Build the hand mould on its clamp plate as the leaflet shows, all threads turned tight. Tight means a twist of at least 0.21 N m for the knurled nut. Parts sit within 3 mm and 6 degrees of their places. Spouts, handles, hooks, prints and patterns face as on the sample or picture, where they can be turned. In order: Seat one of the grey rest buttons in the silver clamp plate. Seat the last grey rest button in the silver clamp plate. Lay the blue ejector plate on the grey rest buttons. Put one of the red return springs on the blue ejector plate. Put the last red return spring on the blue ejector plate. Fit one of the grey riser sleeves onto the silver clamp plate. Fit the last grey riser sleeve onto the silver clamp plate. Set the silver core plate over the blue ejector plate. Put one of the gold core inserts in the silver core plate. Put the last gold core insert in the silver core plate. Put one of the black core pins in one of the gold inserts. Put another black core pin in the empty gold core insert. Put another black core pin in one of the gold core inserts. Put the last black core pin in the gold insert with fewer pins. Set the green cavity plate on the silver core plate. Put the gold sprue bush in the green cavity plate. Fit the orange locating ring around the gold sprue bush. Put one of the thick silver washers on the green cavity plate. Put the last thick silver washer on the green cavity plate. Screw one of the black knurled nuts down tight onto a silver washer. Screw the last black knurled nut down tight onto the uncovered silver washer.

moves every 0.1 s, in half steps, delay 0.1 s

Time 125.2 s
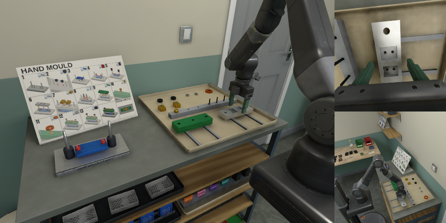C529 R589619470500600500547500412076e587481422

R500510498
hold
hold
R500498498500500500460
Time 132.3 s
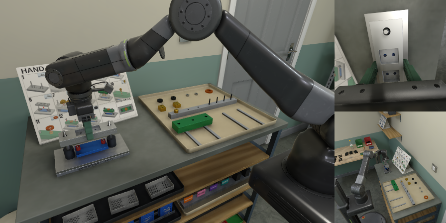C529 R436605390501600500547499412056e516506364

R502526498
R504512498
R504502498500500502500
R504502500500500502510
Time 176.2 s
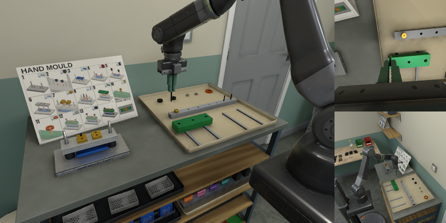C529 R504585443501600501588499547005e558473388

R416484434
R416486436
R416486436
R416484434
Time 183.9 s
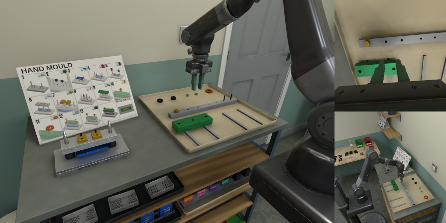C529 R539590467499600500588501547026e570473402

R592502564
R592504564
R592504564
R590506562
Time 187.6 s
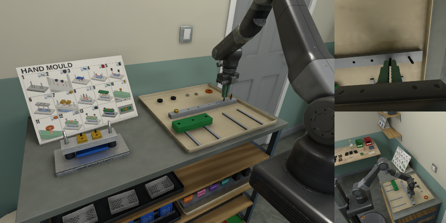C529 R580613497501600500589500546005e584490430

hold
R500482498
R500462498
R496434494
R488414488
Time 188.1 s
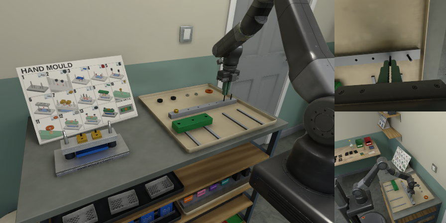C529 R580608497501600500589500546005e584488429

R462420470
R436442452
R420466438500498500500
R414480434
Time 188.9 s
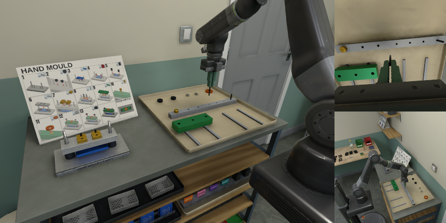C529 R552591476501600500588499547005e576475408

R414488434
R414486434
R414486434
R414486434
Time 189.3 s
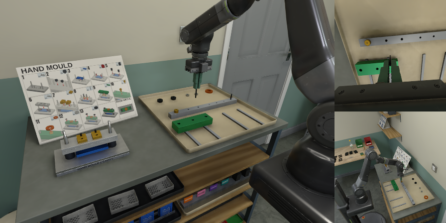C529 R534588462501600500588499547005e569472399

R414488434
R414486434
R414486434
R416486434
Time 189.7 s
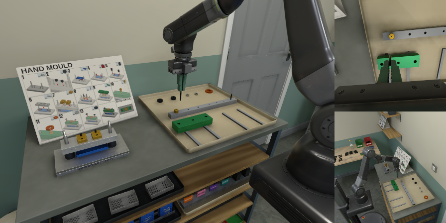C529 R515585448501600500588499547005e562471391

R416488434
R416486434
R416486434
R416486434
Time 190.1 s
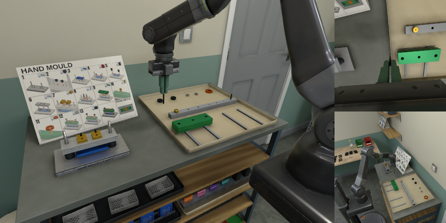C529 R496583434501600500588499547005e555473384

R416486434
R416486434
R416486434
R416486434
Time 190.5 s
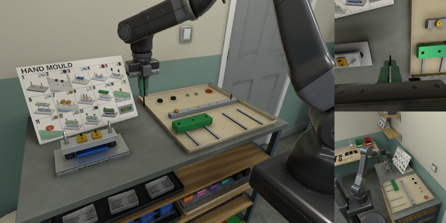C529 R478580420501600500588499547005e547476378

R416486434
R416486434
R416486434500498502500
R416486434
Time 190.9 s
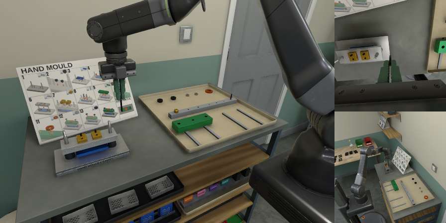C529 R459578406501600500588499547005e538482371

R418486436
R418488436
R418494436
R422508438
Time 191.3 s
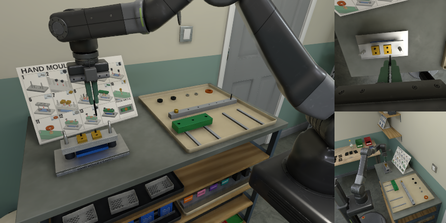C529 R441575393501600500588499547005e527491365

R450542460
R478574482
R498570496
R502548498
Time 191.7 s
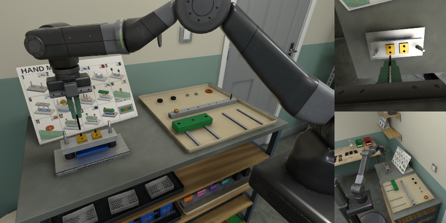C529 R431586386501600500588499547005e518502361

R504520500
R504506500
hold
hold
hold
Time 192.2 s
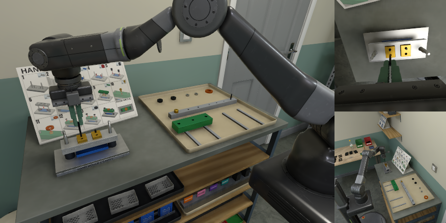C529 R431591386500600500588500547005e517504361

hold
R506496500
hold
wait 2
R502506498
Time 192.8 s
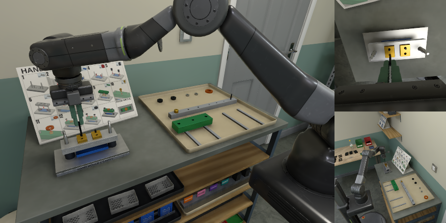C529 R432590386500600500588500547005e517504361

R502516498498500500500
R502526498
R502532500
R504542498
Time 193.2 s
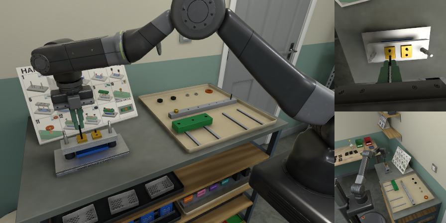C529 R431595386500600499588500547005e516505362

R504548498
R502538500
R502522500
R504510500
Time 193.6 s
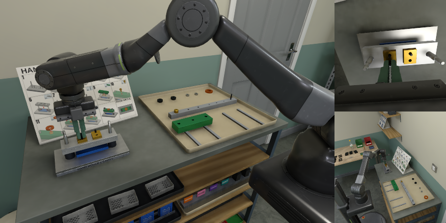C529 R431604386500600499588500547005e514509362

R504504498500500500510
hold
hold
hold
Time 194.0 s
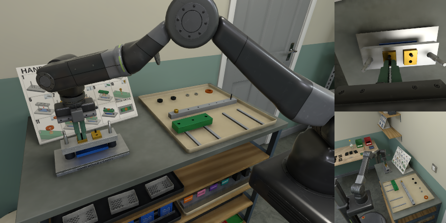C529 R432605385500600499588500547005e514510362

hold
hold
hold
hold
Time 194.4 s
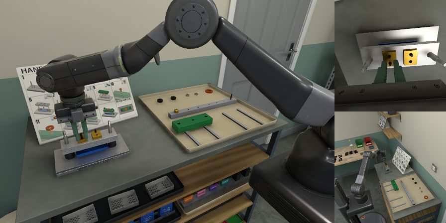C529 R432605385500600499588500547015e514510362

hold
hold
hold
hold
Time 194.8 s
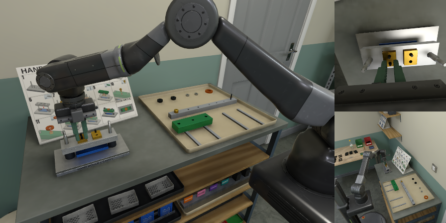C529 R432605385500600499588500547015e514510362

hold
R502482500
R502460500
R504428502
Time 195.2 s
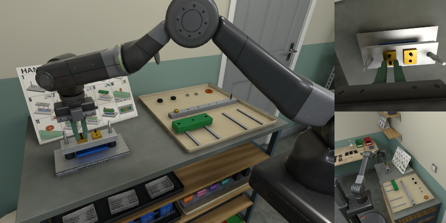C529 R431603385500600499588500547015e514509362

R512410506500500502511
R538422526
R568452546
R586480562
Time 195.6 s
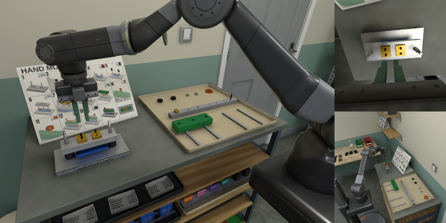C529 R436587389500600499588501547015e520500363

R592494564
R594502566
R594502564
R592502566
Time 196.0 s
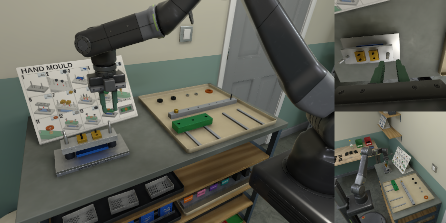C529 R455587403499600499588501547026e531488369

R592502566
R594502566
R594502564
R592500564
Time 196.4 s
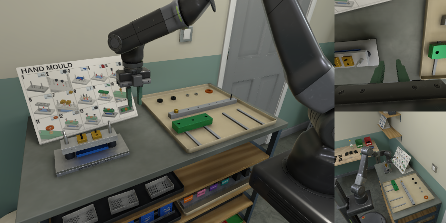C529 R475587417499600499588501547026e541480376

R592502566
R594502566
R594502566
R594502566
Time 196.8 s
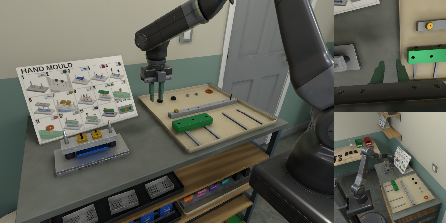C529 R494588431499600499588501547026e550475382

R594502564502502498500
R592502564
R592502566
R592502566
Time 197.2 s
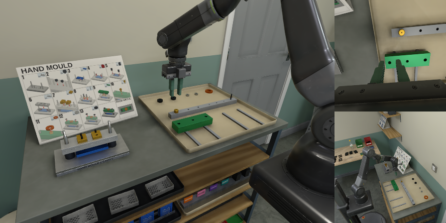C529 R513589445500600499588500547026e559472389

R594502564
R594502564
R592502564
R592502566
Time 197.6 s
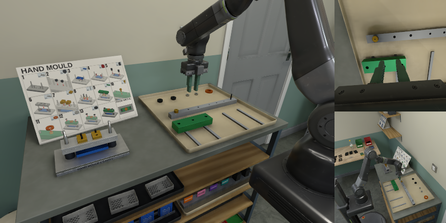C529 R533590460500600499588500547026e567472397

R592502566
R592502564
R590504564
R590502564
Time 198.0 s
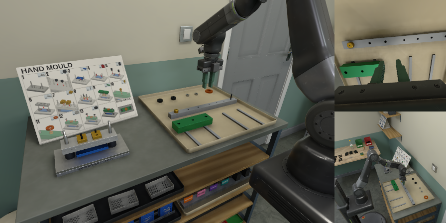C529 R552591474500600499588500547026e574473405

R592502566
R592502564
R592504564
R590506564
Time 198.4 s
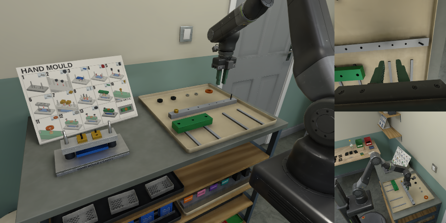C529 R572591488500600499588500547026e582476414

R588510562
R576534552
R558556540
R532558524
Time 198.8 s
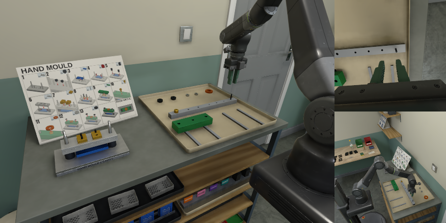C529 R589597500500600499588501547026e590482424

R512544508
R502522498
R500506496
hold
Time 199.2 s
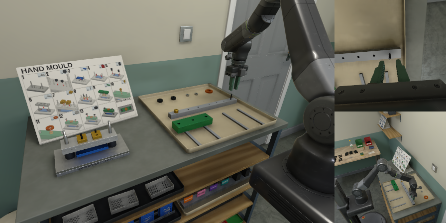C529 R592605503500600499588500547026e591488430

hold
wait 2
R496498496
hold
hold
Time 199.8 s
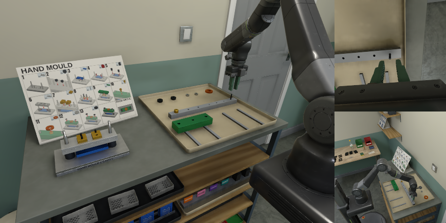C529 R591605503500600500588500547026e591488430

hold
R500508498
R498518500
R498528500
R500534500
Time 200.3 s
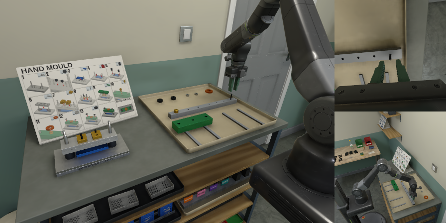C529 R591607503500600500588500547026e591489431

R500530498
R500518498
R500508496
R500502496
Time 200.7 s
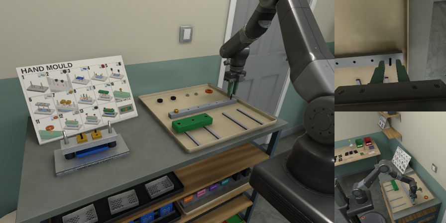C529 R591613503500600500588500547026e590492434

hold
R500498498502500500475
hold
hold
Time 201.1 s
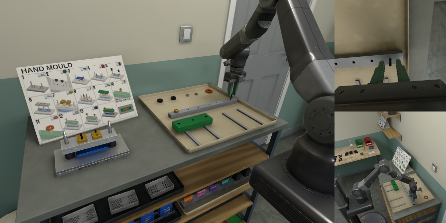C529 R591613503500600500588500547024e590492434

hold
hold
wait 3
R500482498
R498462498
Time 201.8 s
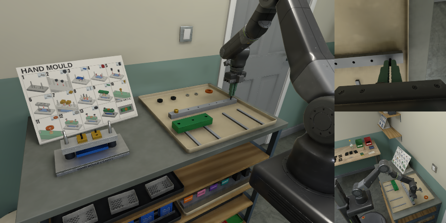C529 R591613503500600500588500547005e590492434

R494432494
R486414488
R462420470
R438442450
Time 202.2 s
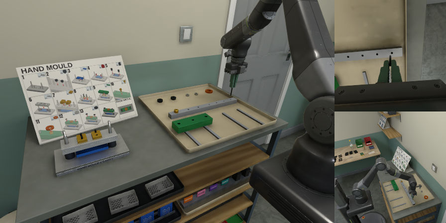C529 R589599501500600501589500546005e591486428

R420466438
R414480434
R412486434
R414486432
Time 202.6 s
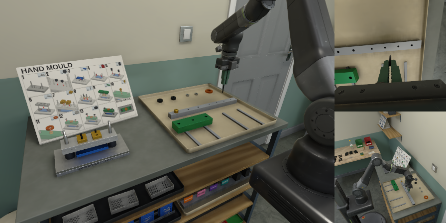C529 R572592489500600501588499547005e584478417

R414486432
R414486432
R412486434
R412488434
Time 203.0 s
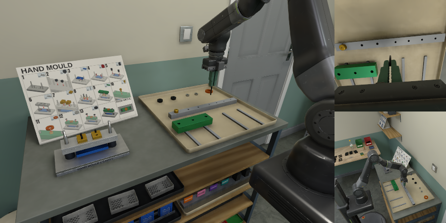C529 R554589475501600501589499547005e577473407

R414486434
R414488432
R414486432
R414486434
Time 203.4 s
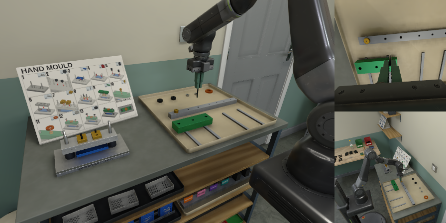C529 R535587461501600501589499547005e570471398

R414486434
R414488434
R414486434
R416486434
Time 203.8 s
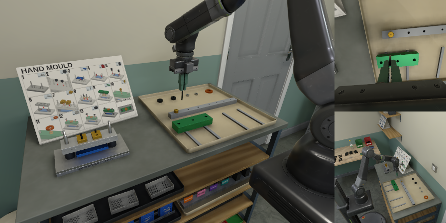C529 R516584447501600501589499547005e564470390

R416486434498498502500
R416488434
R414486434
R416486432
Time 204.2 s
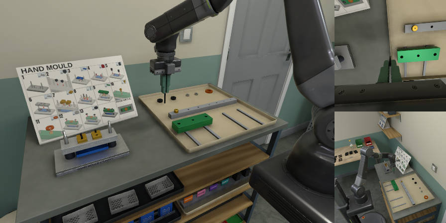C529 R498582433500600500588500547005e557471383

R416486432
R416486434
R416486434
R416488434
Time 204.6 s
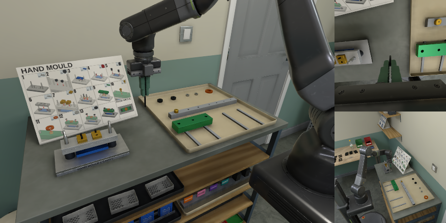C529 R479579419500600500588500547005e549474377

R416486434
R416486436
R416486436
R416488434
